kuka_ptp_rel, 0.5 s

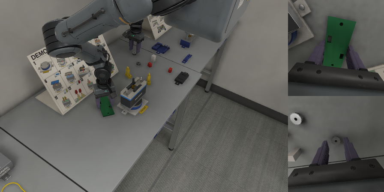R joints 65 32 -126 55 -37 7 -147, 484 -368 39, 0 0 -100, 100 1 0, 40. L joints 55 15 -117 74 -46 -23 113, 346 92 14, 0 0 -100, 57 82 0, 56. Torso joints 647. Base. Camera -190 706 858, 34 -64 -69, -84 -54 8

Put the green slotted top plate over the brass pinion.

R: PTP_REL {A1 -3.63, A2 -3.45, A3 -0.35, A4 -7.11, A5 1.92, A6 2.57, A7 -0.66}
L: PTP_REL {A1 6.24, A2 3.39, A3 1.02, A4 12.74, A5 -6.73, A6 -1.99, A7 3.65}
L: GRIP(46.2)
SET_torso({t1 1.0})
